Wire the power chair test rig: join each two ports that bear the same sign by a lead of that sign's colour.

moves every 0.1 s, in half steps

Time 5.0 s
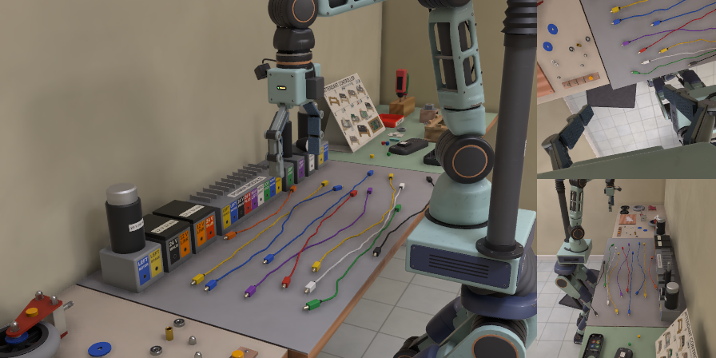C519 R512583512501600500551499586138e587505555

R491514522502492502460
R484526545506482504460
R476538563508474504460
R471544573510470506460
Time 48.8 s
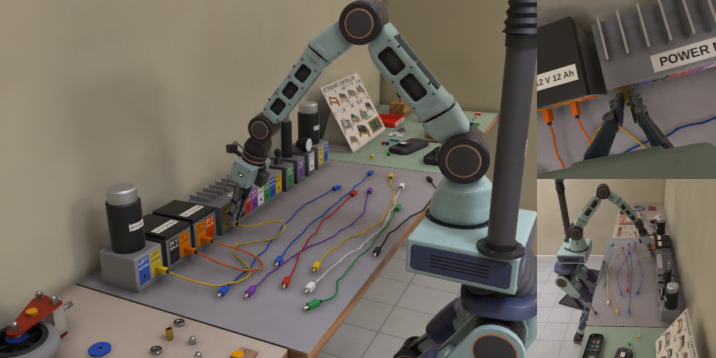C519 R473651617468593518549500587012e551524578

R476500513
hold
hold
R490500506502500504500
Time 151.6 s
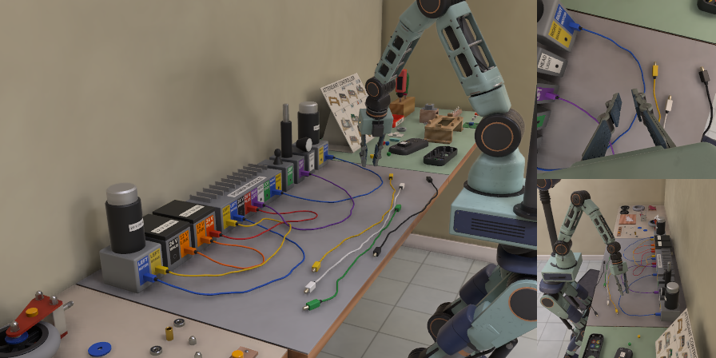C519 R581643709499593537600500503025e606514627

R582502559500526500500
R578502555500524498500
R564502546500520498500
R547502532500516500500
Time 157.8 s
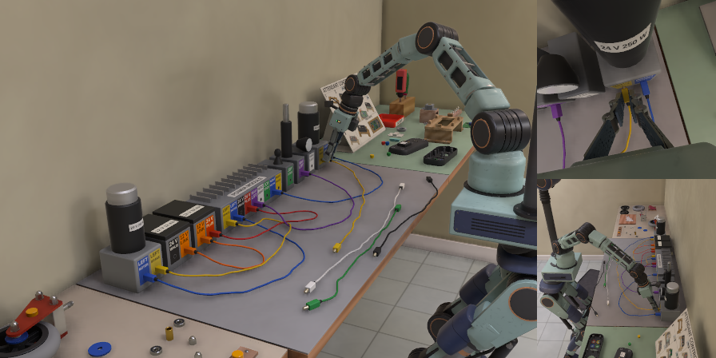C519 R549652752468593518549500587012e618546677

R492500504502500502500
hold
hold
hold
R492500504
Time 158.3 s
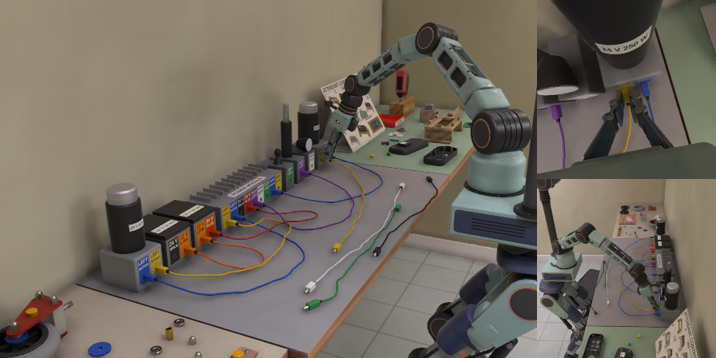C519 R549652753467593519549500587012e618546677

R488500506
R486500509502500502500
R486500509502500504500
R484500509
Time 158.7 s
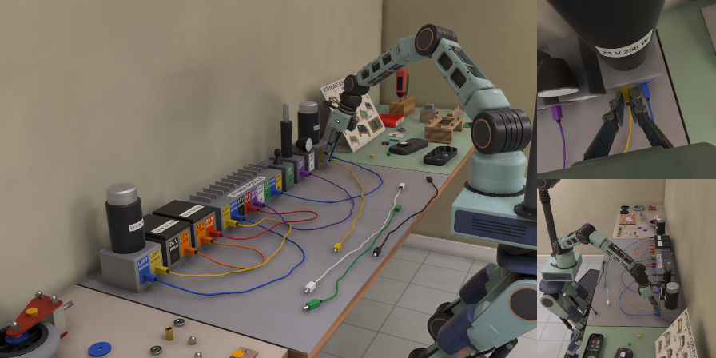C519 R548652753467593518549500587012e617547677

hold
hold
R494500504
R500500500502502500500
R502500500
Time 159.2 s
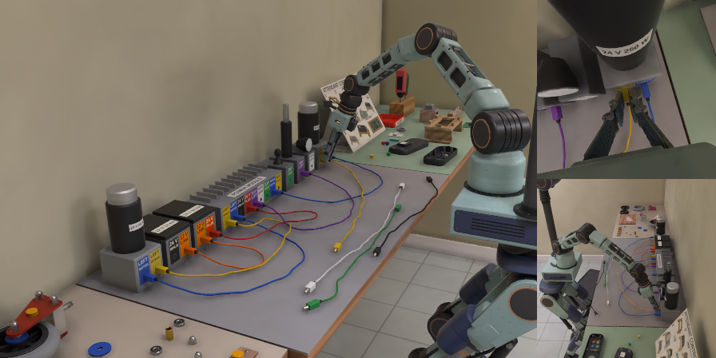C519 R548652753467593519549499587012e617547677

R502500500500500500500
hold
hold
hold
R500500500500500500513
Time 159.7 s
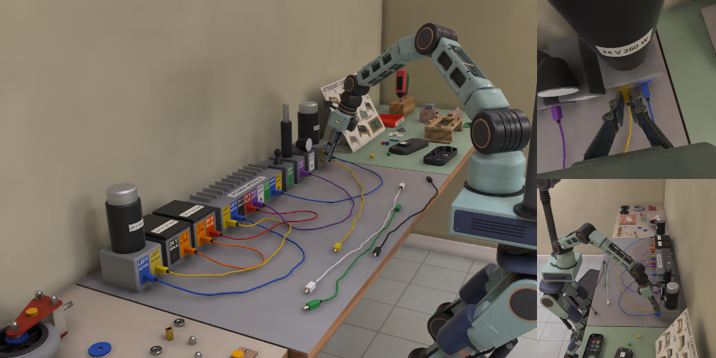C519 R548652753467593519549500587012e618547677

hold
hold
hold
R498500500
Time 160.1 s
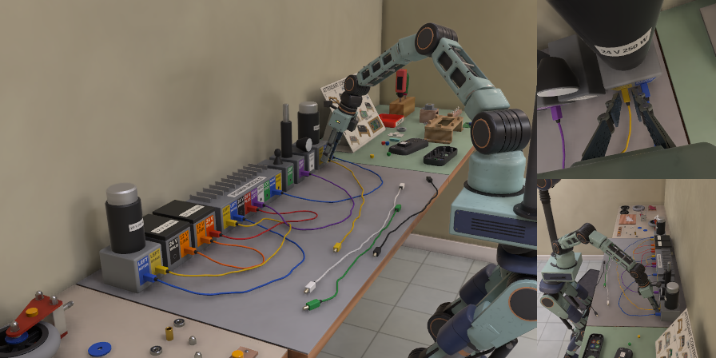C519 R548652753467593519549500587026e618547677

hold
R500496498
R508472490500492500500
R513450475500482498500
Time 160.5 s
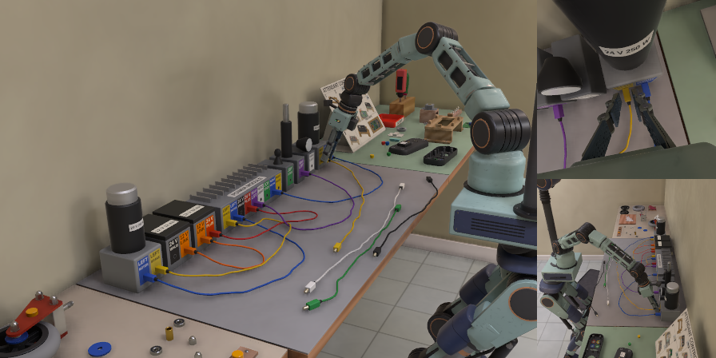C519 R549650752467593518547500588025e619545676

R510448446500474498500
R501462412498470500500
R496480394498470500500
R492494390500472500500
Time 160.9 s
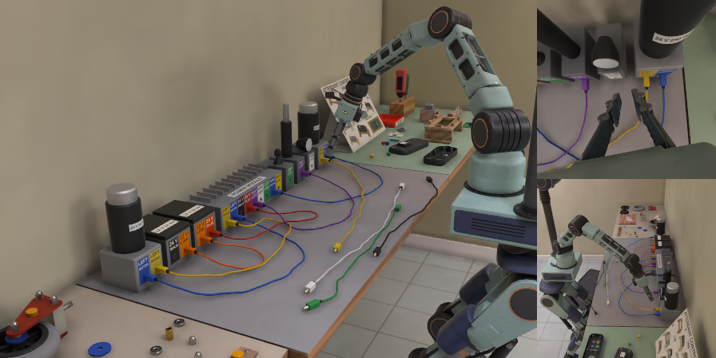C519 R550642736464593511528500596025e626534670

R488502386500472500500
R490502388498474500500
R490502388498474498500
R490502390498474498500
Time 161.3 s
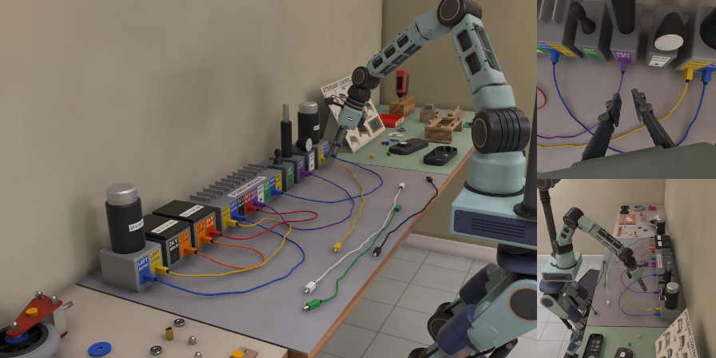C519 R548642711463593504508499600025e628526662

R490502390498472500500
R490502390498472500500
R488502388498474500500
R486502386498474500500
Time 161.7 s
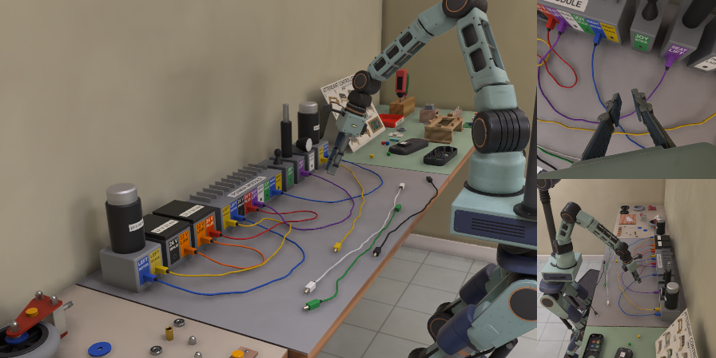C519 R545642687463593496488499599025e630521655

R490500390498474500500
R490502388498472500500
R490502388498472498500
R488502390500474498500
